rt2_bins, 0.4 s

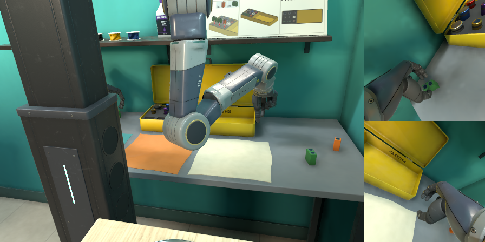R 366 -383 107, 5 -2 -100, 99 -12 5, 35, tips 15 22 124, 24 72 125, 6 73 125, -10 41 66, -21 39 60. L 534 290 51, 4 -1 -100, -88 48 -4, 35, tips 15 -21 125, 24 -72 126, 7 -72 125, -10 -40 66, -22 -39 59. Base. Camera -551 -370 480, 88 27 -39, 26 -96 -6

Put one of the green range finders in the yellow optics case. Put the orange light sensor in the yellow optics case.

0 116 60 127 127 130 117 158 128 128 128 128 129 128 128 128 128 128 128 128 128 128 128 128 127 123 128 128 128 162 128 128 128 128 128 128 128 128 128 128 128 128 128 128 128 128 128 128
